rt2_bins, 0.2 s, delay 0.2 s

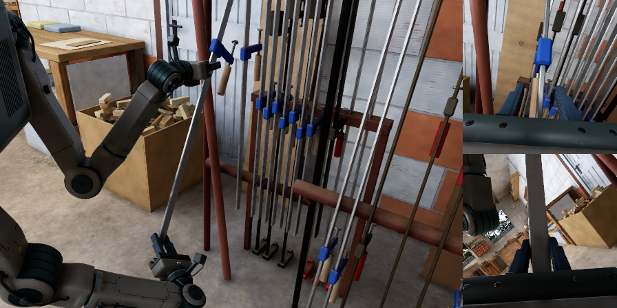R 425 71 726, -32 92 21, 73 38 -57, 29. L 601 357 1156, 68 74 -3, 73 -66 16, 47. Camera 471 -714 1406, 17 87 -46, 98 -17 3

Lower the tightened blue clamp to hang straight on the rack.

0 128 128 128 128 128 128 254 128 128 127 128 128 128 238
